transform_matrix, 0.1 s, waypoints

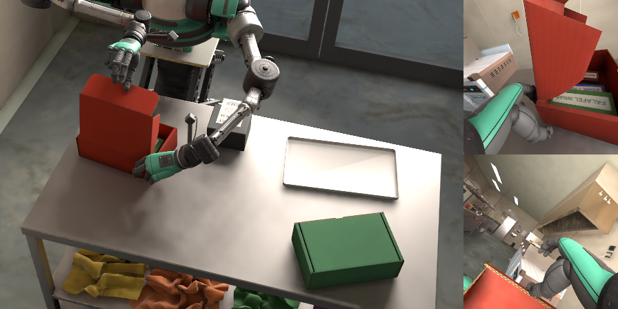R 549 34 294, 80 4 -61, 61 1 80, 67, tips 17 7 124, 24 89 125, 6 89 125, -9 40 66, -21 40 60. L 618 133 43, -27 -32 -91, -50 85 -16, 57, tips 15 -11 124, 24 -82 125, 6 -83 125, -10 -40 66, -21 -39 59. Base. Camera 1796 602 1474, -67 -14 -73, -25 97 5
right matrix: -0.037 0.605 0.795 0.549 0.999 0.013 0.037 0.034 0.012 0.796 -0.605 0.294; gripper: 0.067; thumb: 0.017 0.007 0.124; index: 0.024 0.089 0.125; middle: 0.006 0.089 0.125; ring: -0.009 0.040 0.066; little: -0.021 0.040 0.060
left matrix: -0.824 -0.501 -0.266 0.618 -0.414 0.852 -0.322 0.133 0.387 -0.155 -0.909 0.043; gripper: 0.057; thumb: 0.015 -0.011 0.124; index: 0.024 -0.082 0.125; middle: 0.006 -0.083 0.125; ring: -0.010 -0.040 0.066; little: -0.021 -0.039 0.059
base: 0.000 0.000 0.000

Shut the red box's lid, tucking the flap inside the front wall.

right matrix: -0.027 0.538 0.842 0.540 1.000 0.005 0.028 0.035 0.011 0.843 -0.538 0.279; gripper: 0.072; thumb: 0.016 0.001 0.124
left matrix: -0.822 -0.503 -0.267 0.616 -0.416 0.850 -0.324 0.134 0.389 -0.155 -0.908 0.043; middle: 0.006 -0.082 0.125; ring: -0.010 -0.040 0.065
